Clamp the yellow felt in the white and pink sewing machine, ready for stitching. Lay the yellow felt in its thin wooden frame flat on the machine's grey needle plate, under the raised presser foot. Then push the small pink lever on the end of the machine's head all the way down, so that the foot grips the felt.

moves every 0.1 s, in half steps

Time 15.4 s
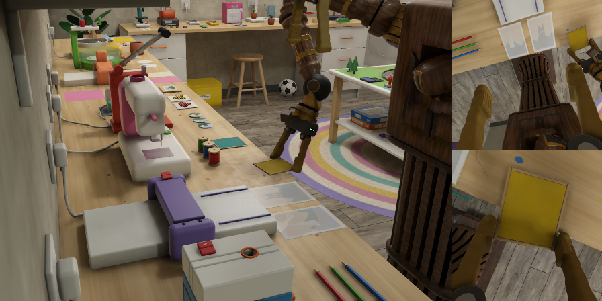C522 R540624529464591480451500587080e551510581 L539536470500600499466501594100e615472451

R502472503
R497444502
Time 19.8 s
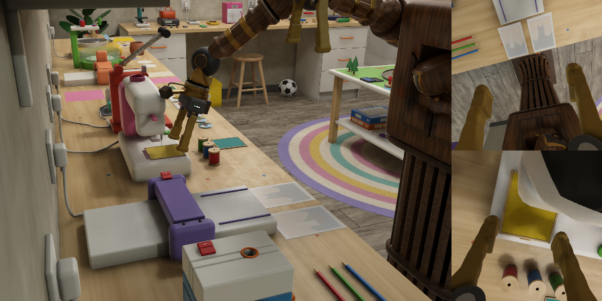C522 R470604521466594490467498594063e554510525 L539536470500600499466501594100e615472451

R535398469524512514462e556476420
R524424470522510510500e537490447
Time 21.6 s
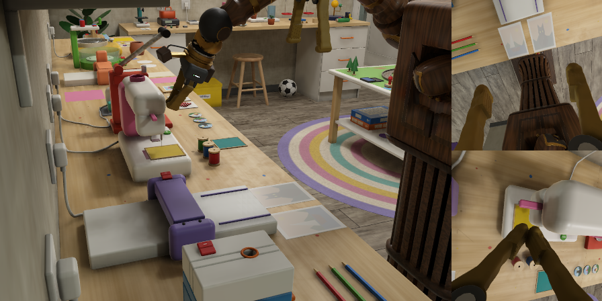C522 R468577506453586517480471594000e563496522 L539536470500600499466501594100e615472451

R437492478
R453520494
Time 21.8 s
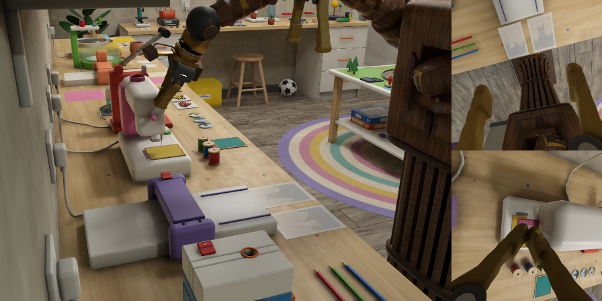C522 R460576503452586519482469593000e559503521 L539536470500600499466501594100e616472451

R477538504
R496546505
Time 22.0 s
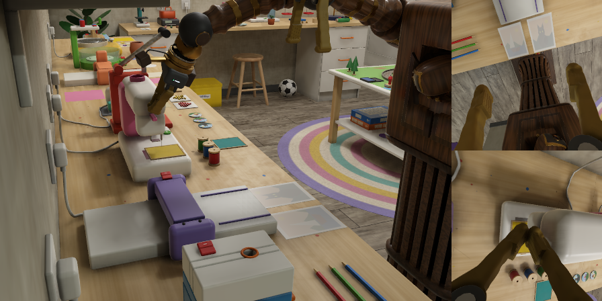C522 R458580503452586519482469593000e556510521 L539536470500600499466501594100e616472451

R506544503
R511544503
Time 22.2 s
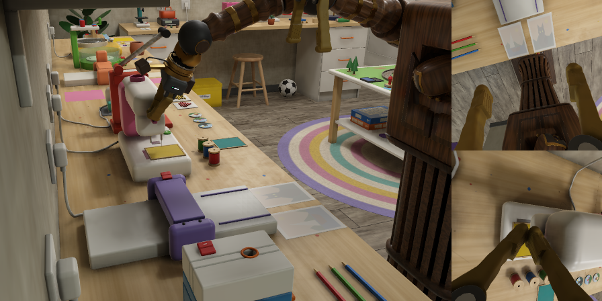C522 R457583503452586519482469593000e555512521 L539536470500600499466501594100e616472451

R512544505
R513542506
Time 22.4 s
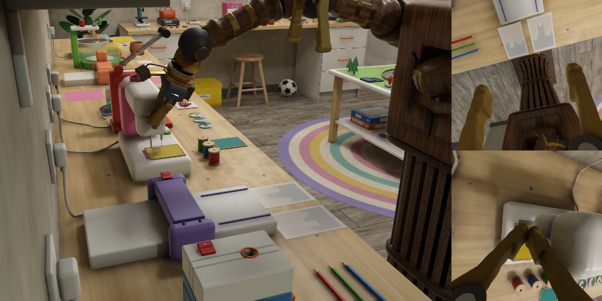C522 R457587503451585519482469593000e555514521 L539536470500600499466501594100e615472451

R513528506502500499500
hold
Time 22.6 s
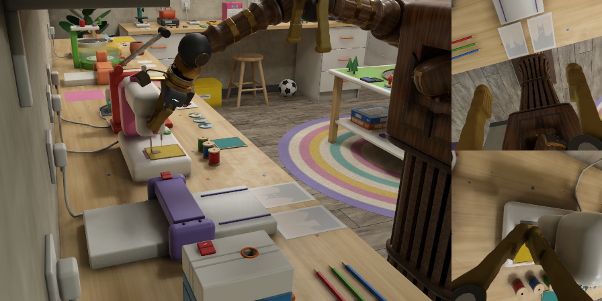C522 R457589503451585519482469593000e554516521 L539536470500600499466501594100e615472451

hold
hold
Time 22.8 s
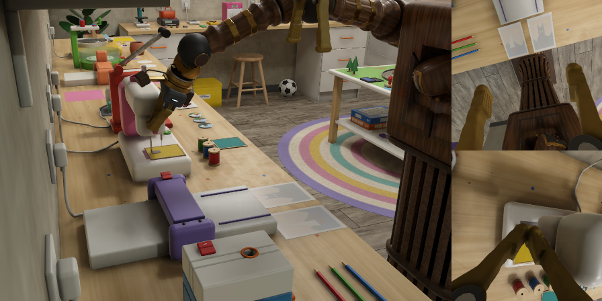C522 R457589503451585519482469593000e554517521 L539536470500600499466501594100e615472451

R519500505
R526478501500500500500
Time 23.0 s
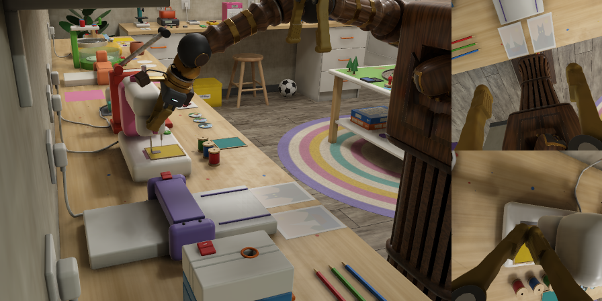C522 R457589503452585519482469593000e554517520 L539536470500600499466501594100e615472451

R537450497
R562430499
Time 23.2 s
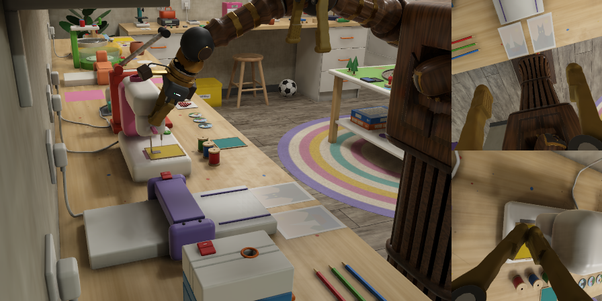C522 R459584502451585519482469593000e556513520 L539536470500600499466501594100e615472451

R588430505500498500521
R608436512
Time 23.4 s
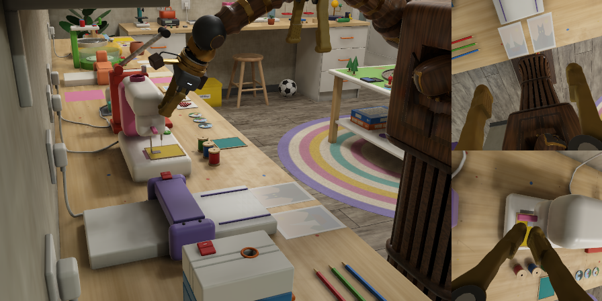C522 R464579502451585519482469593004e561503519 L539536470500600499466501594100e615472451

R615438513500500500540
R616446514500500500540
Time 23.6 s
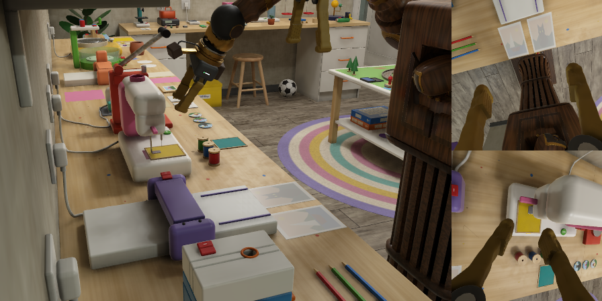C522 R476573504450585519482469593046e569492517 L539536470500600499466501594100e615472451

R613456516499500498540e554440502
R594468516501500497540e533458513
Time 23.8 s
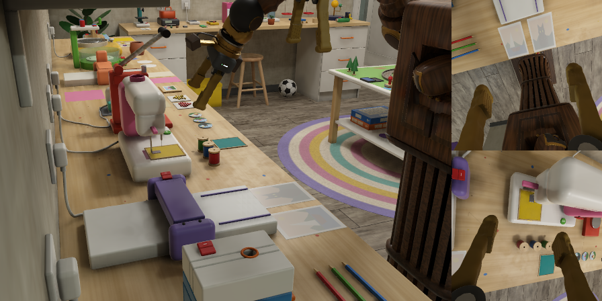C522 R485569505450585518482469593081e577484517 L539536470500600500466501594100e615472451

R571478512501500497524e511476519
R542488506e490498515
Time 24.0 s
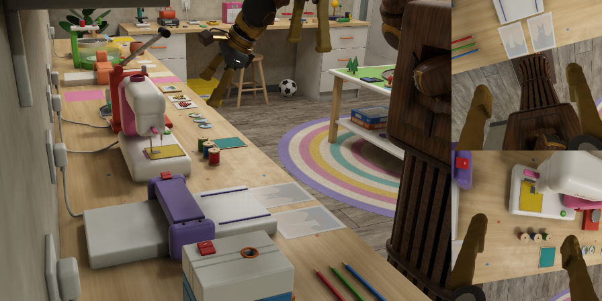C522 R490568506450585519482469593100e581479518 L539536470500600499466501594100e615472451

R522494502
hold
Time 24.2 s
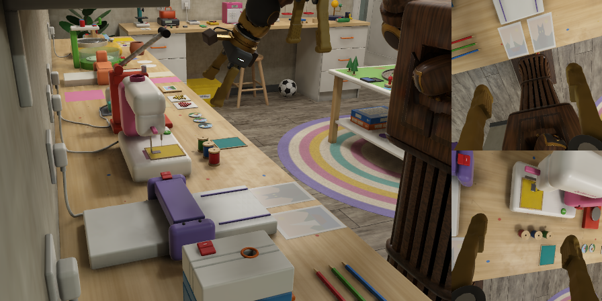C522 R492567506451585519481469593100e583478519 L539536470500600500466501594100e615472451

hold
hold
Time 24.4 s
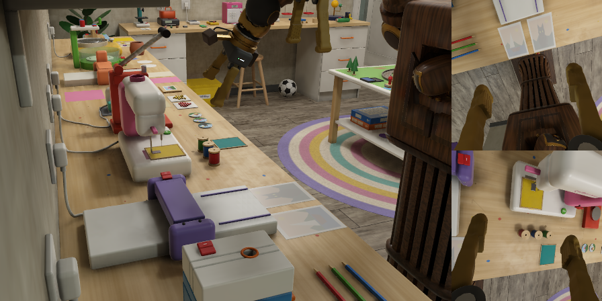C522 R492567506451585519481469593100e583478519 L539536470500600499466501594100e615472451

hold
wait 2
R505498502
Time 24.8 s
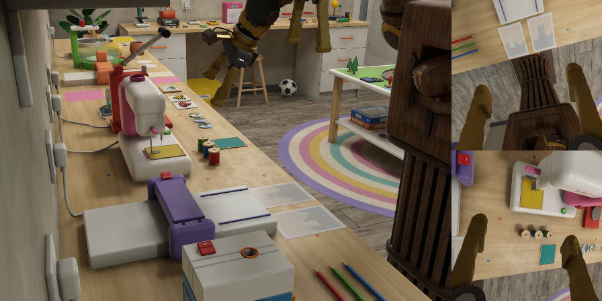C522 R492567506451585519481469593100e582478520 L539536470500600499466501594100e615472451

hold
hold
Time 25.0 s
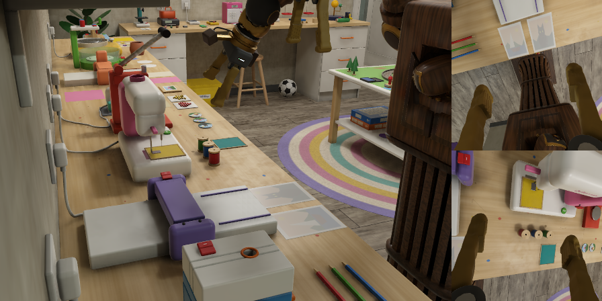C522 R492567506451585519481469593100e583477520 L539536470500600499466501594100e615472451

R504498500
hold
